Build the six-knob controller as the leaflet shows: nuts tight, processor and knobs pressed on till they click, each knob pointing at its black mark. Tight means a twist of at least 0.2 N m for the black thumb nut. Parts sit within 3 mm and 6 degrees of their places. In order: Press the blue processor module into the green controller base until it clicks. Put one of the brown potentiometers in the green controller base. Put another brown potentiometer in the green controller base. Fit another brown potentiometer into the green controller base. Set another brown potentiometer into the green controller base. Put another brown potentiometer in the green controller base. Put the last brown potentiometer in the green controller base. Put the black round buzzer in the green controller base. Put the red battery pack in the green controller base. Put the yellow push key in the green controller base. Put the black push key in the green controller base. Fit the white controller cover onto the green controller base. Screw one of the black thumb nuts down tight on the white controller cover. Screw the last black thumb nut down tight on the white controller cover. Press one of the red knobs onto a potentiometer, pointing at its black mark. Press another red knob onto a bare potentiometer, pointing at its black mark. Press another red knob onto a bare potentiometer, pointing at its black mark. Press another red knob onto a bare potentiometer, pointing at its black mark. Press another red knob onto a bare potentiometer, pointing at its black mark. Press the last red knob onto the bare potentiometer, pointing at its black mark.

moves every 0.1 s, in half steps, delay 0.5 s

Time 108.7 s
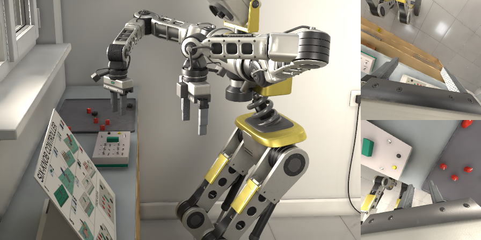C519 R443660721500600500422500562038e467591788 L507629593500600500534500406110e575570570

R503504631502432501500
R503506631500432500500
R503510625501436498500e575526522
R502514617503444500500e558524513
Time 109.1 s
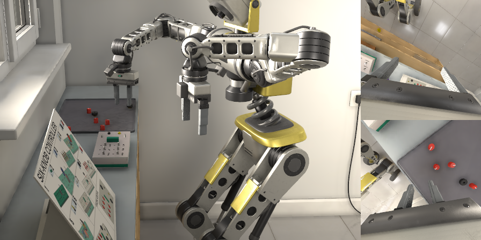C519 R444661749500600499401500516038e488597807 L507629593500600500534500406110e575570570

R501528595502456501500
R501536572502468501500
R500526541
R499510514
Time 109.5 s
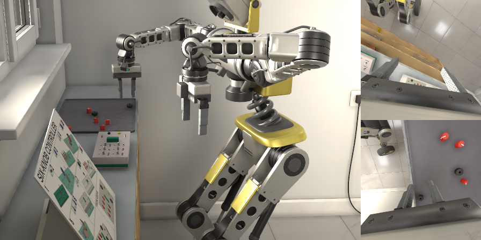C519 R445663777500600499406500467038e507604814 L507629593500600500534500406110e575570570

R499502502501498498500
hold
R500500500500500500500
hold
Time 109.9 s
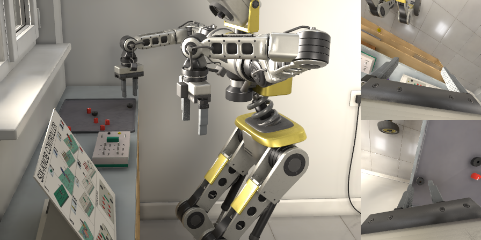C519 R446669793500600500416500446038e514606816 L507629594500600500534500406110e575570570

R500504500
R500520500
R500536500
R500542500
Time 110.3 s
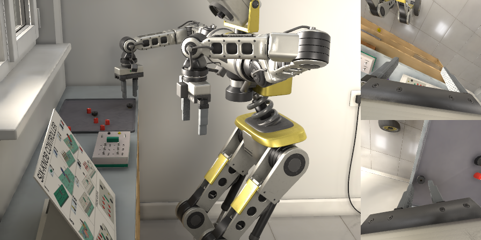C519 R446669794500600500416500445038e514605816 L507629593500600500534500406110e575570570

R500538500
R500524500
R500510500
hold
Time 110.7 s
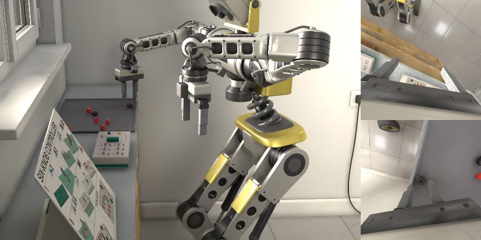C519 R446673793500600500416500445038e513605815 L507629593500600500534500406110e575570570

hold
R500500500500500500463
hold
hold
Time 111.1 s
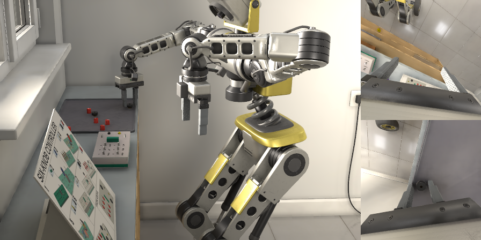C519 R446679794500600500416500445038e512604815 L507629593500600500534500406110e575570570

hold
hold
hold
R500462497e512508502
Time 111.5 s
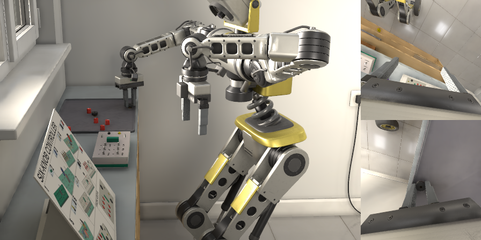C519 R446679794500600500416500445023e511604815 L507629593500600500534500406110e575570570

R499426489500496500500e516510502
R496422461500484500500
R491440428500470500500
R487460400500458500500
R487478382500450500500
R485490375500448500500
R483496374498448499500
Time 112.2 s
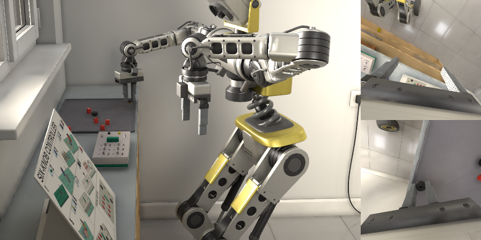C519 R445669792500600500418500443023e512605815 L507629593500600500534500406110e575570570

R486498374498446499500
R486498374500446500500e405466439
R485498375500446500500
R483496377499446502500
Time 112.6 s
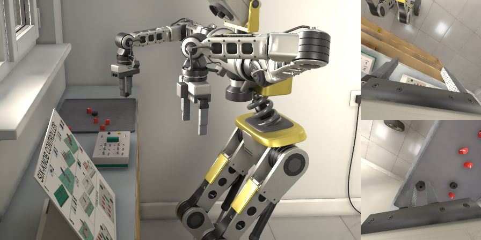C519 R442661769499600500440500420023e498600812 L507629593500600500534500406110e575570570

R485498375497446500500
R486498374498448499500
R484496372500448500500e434482394
R485498375499448502500
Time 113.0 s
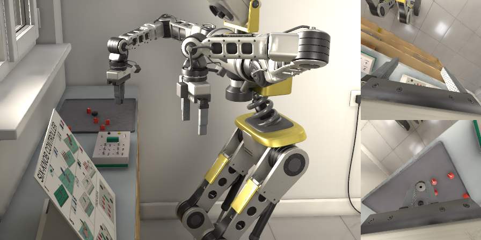C519 R439661742500600501477501403023e476594798 L507629594500600500534500406110e575570570

R484504382499452502500
R487516392498458499500
R490526413499468502500
R492534437499480502500
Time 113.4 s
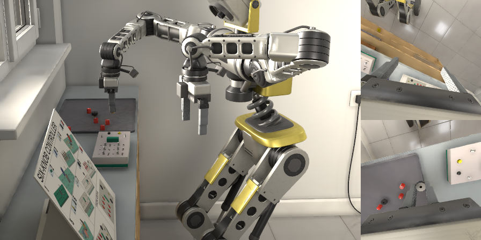C519 R435660715501600501517500401023e460590777 L507629593500600500534500406110e575570570

R493524467499490502500
R497510488
R498502499
hold
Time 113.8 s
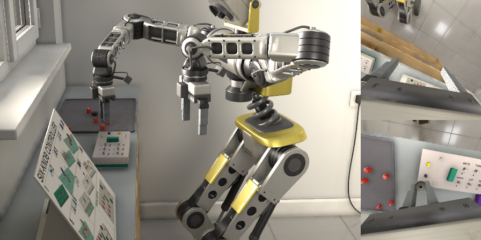C519 R432662690501600500549500413023e452592755 L507629593500600500534500406110e575570570

hold
hold
hold
R502502501
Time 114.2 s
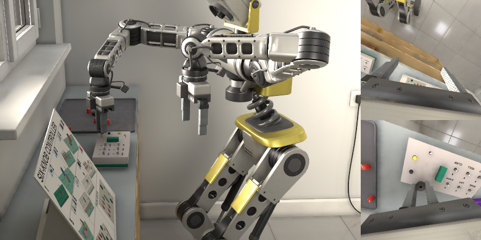C519 R431666683500600500555500416023e451594751 L507629593500600500534500406110e575570570

R500506500
R499510502
R500510500
R500510500
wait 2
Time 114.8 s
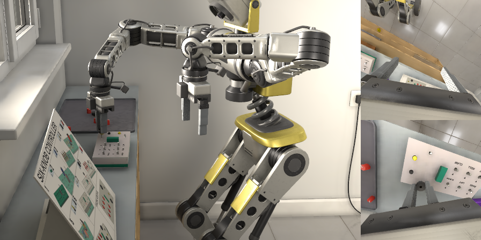C519 R431667684500600500555500416023e451594751 L507629593500600500534500406110e575570570

hold
R500500500500544500500
R500500500500588500500e499492494
R500502500498606499500
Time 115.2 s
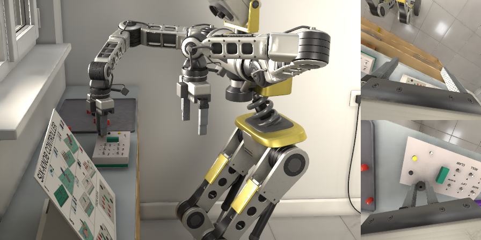C519 R431669684500600500555500416023e451595751 L507629593500600500534500406110e575570570

R500502500498606499500
R500502500500606500500
R500502500500602500500
R501502498498578499500e501490498
R501502498498550499500
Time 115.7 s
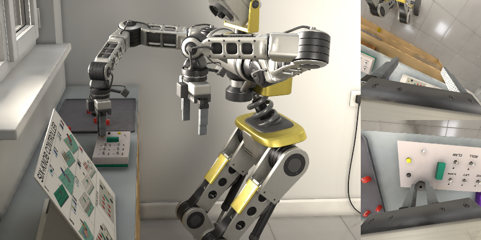C519 R431669684500600500516500401023e451594750 L507629593500600500534500406110e575570570

R501502498500538500500
R501502498500536500500
R500502497500534500500
R500502497500534500500
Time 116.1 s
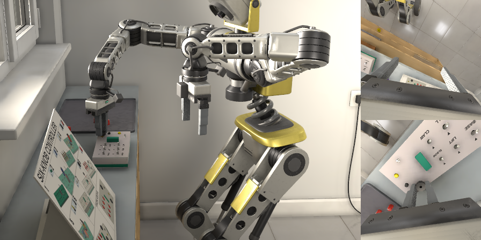C519 R431669684500600500444500417023e451593750 L507629594500600500534500406110e575570570

R500502497500534500500
R500502497500534500500
R500502497500536500500
R500502497500536500500
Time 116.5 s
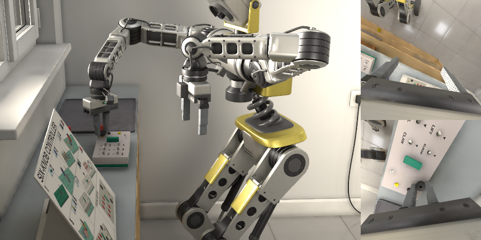C519 R431669684500600500422500437023e451592750 L507629594500600500534500406110e575571570

R500502497500534500500
R500502497498538499500
R500502497498564499500
R500502497500586500500
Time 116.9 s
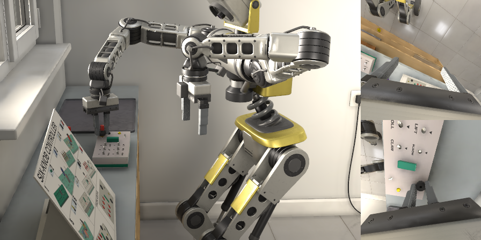C519 R431669684500600500409500460023e451592750 L507629594500600500534500406110e575571570

R500502497500574500500
R498502499500550500500
R498502499500538500500
R498502499500536500500
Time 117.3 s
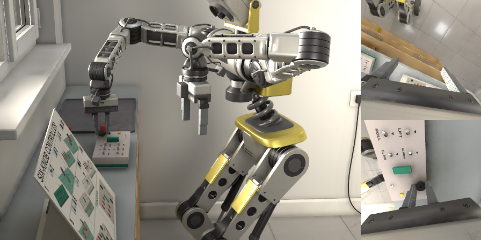C519 R431669684500600500401500489023e451592750 L507629594500600500534500406110e575571570

R498502499500536500500
R498502499500540500500e501490498
R498502499500564500500
R498502499500586500500
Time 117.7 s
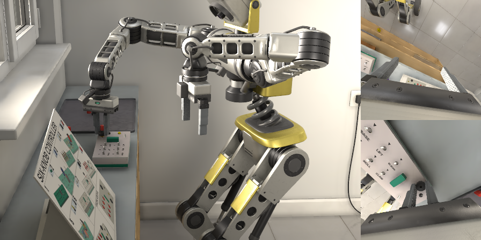C519 R431669684500600500407500537023e451591749 L507629593500600500534500406110e575571570

R498502499500574500500
R498502499500550500500
R498502499499538502500
R498502499499534502500
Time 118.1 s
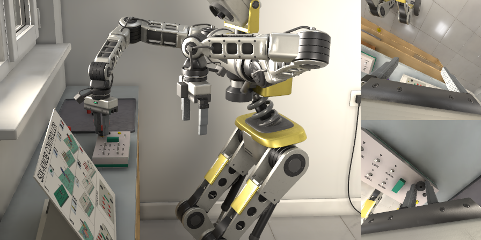C519 R432669684500600500423500564023e451590749 L507629593500600500534500406110e575570570

R498502499498534499500
R498502499498540499500
R498502499500564500500
R497502500500590500500e501490496
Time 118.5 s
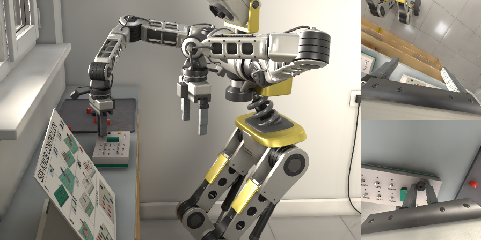C519 R432669684500600501462499592023e451589749 L507629593500600500534500406110e575570570

R497502500499604502500
R497502500500608500500
R497502500500608500500
R497502500500602500500
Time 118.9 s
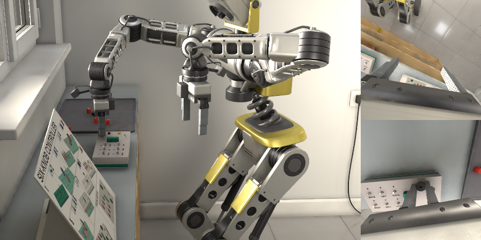C519 R432669684500600500491500600023e451589748 L507629593500600500534500406110e575570570

R497502500500576500500
R497502500500550500500
R499502502500538500500
R499502502500536500500e501492496
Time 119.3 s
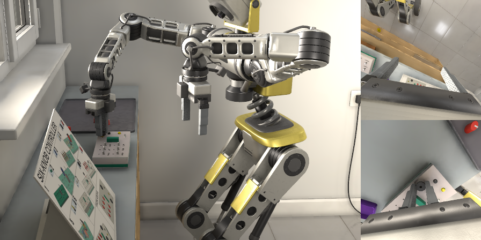C519 R432669684500600500563500578023e451587747 L507629593500600500534500406110e575570570

R499502502500536500500
R499502502500532500500
R499502502502520501500
hold
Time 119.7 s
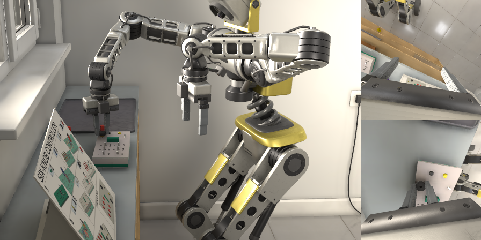C519 R431669684500600500593500536023e452586747 L507629593500600500534500406110e575570570

hold
R499502502500500500510
hold
hold
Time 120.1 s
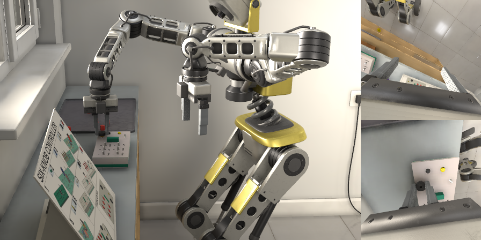C519 R431669684501600500599499512023e452585746 L507629593500600500534500406110e575570570

hold
R501498498500492500500
R501498498500452500500
R500500500500408500500
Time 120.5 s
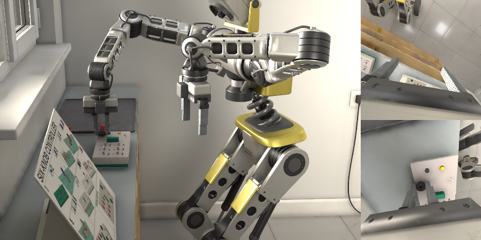C519 R431669684501600500599499511033e452585747 L507629593500600500534500406110e575570570

R500500500499388502500
R500500500499386502500
R500500500500386500500
R497500500500386500500e500502500
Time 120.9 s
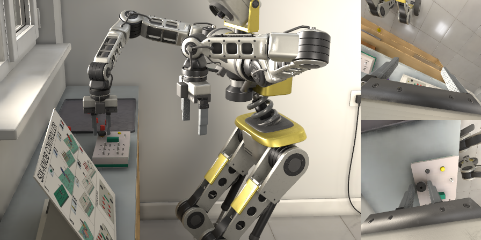C519 R431669684500600500598500517033e452585747 L507629593500600500534500406110e575570570

R500500500500384500500
R500500500500384500500
R500500500500386500500
R500500500499386502500
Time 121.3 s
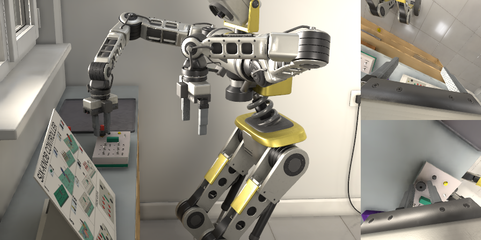C519 R431669684500600500555500584033e451588748 L507629593500600500534500406110e575570570

R500500500499384502500
R500500500500384500500
R500500500500386500500e500500500
R500500500500386500500
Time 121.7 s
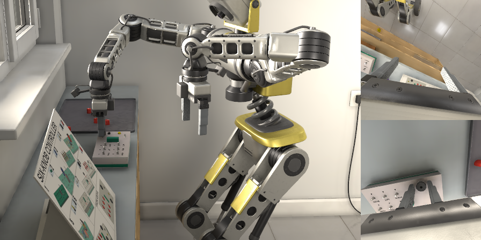C519 R431669684500600500472500596033e451590749 L507629593500600500534500406110e575570570

R500500500500384500500
R500500500500384500500
R500500500499384502500
R500500500500386500500
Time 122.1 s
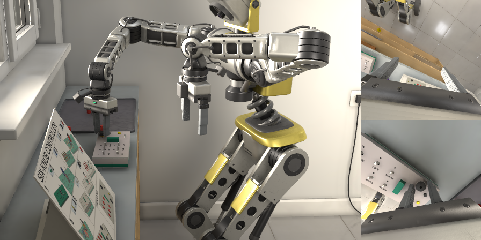C519 R431669684500600500409500542033e451591749 L507629593500600500534500406110e575570570

R500500500500386500500
R500500500500384500500e500500500
R500500500500384500500
R500500500500386500500
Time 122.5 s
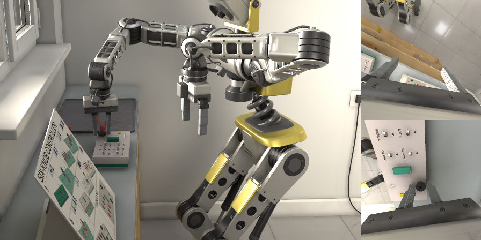C519 R431669684500600500409500458033e451593750 L507629593500600500534500406110e575570570

R500500500500386500500
R500500500500384500500
R500500500500384500500e500502500
R500500500500394500500
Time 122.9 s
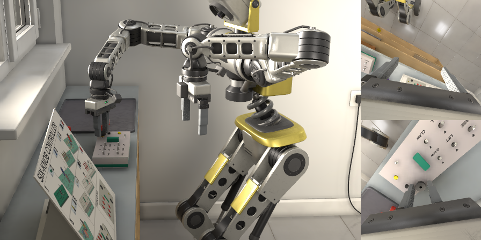C519 R431669684500600500473500404033e451594750 L507629593500600500534500406110e575570570

R500498500500432500500
R500500500500474500467
hold
hold
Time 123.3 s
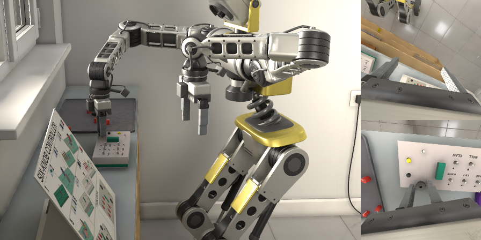C519 R431669684500600500555500416033e451595751 L507629593500600500534500406110e575570570

hold
hold
hold
R498500499500546500500
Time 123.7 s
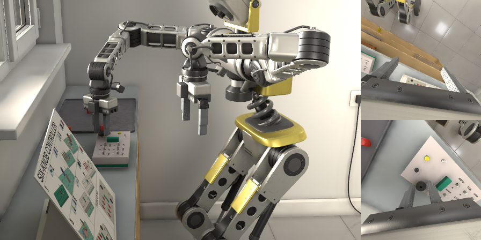C519 R431669684501600500584500446024e451595751 L507629593500600500534500406110e575570570

R498500499500590500500
R500500500500606500500e500492497
R500500500500606500500
R500500500500606500500
R500500500500608500500
R500500500500608500500e502492501
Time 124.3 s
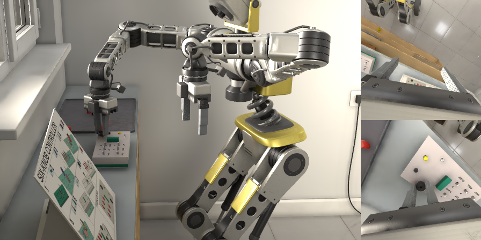C519 R431669684501600500569500428023e451595751 L507629593500600500534500406110e575570570

R500500500500608500500
R500500500500608500500
R500500500500606500500
R500502500500606500500
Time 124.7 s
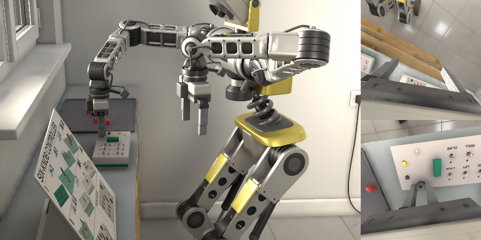C519 R431669684500600500497500400023e451594750 L507629593500600500534500406110e575570570

R498502499500608500500e501488496
R498502499500608500500
R498502499500608500500
R498502499500606500500
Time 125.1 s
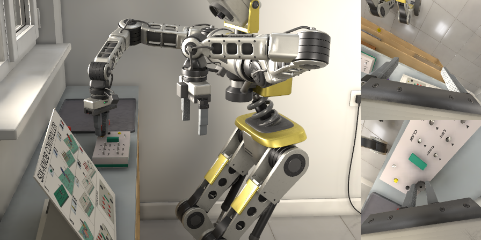C519 R431669684500600500426500433023e451593750 L507629594500600500534500406110e575570570

R498502499500606500500
R498502499500608500500
R498502499500608500500
R498502499500608500500e501490496
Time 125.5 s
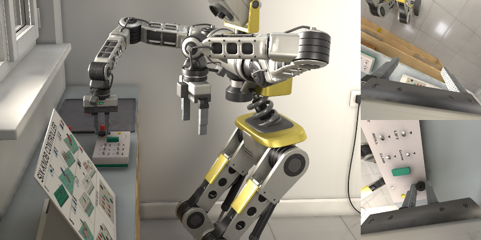C519 R431669684500600500400500506023e451591750 L507629593500600500534500406110e575570570

R498502499500608500500
R498502499500606500500
R498502499500606500500
R498502499500608500500e501490496
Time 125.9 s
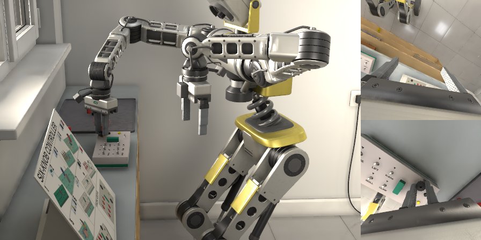C519 R431669684500600500435500576023e451590749 L507629593500600500534500406110e575570570

R498502499500608500500
R497502500500608500500
R497502500500606500500
R497502500500606500500e502488494
